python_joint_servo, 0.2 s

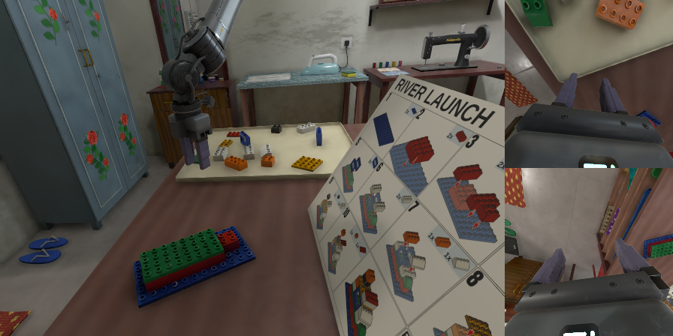R joints -22 4 -15 119 -15 -97 31, 280 -146 212, 0 0 -100, 0 100 0, 94. L joints -21 43 -39 104 -28 -56 20, 154 241 63, 0 0 -100, 85 53 0, 44. Torso joints 662. Base. Camera 809 172 351, -85 28 -45, 35 93 -9
right.servo_j([-0.387, 0.076, -0.268, 2.077, -0.269, -1.689, 0.544])
right.gripper.move(0.094)
left.servo_j([-0.364, 0.744, -0.689, 1.813, -0.483, -0.978, 0.341])
left.gripper.move(0.044)
torso.move(0.662)
base.move(0.000, 0.000, 0.000)

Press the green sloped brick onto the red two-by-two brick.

right.servo_j([-0.387, 0.078, -0.269, 2.077, -0.269, -1.688, 0.546])
left.servo_j([-0.473, 0.814, -0.752, 1.858, -0.269, -0.935, 0.332])
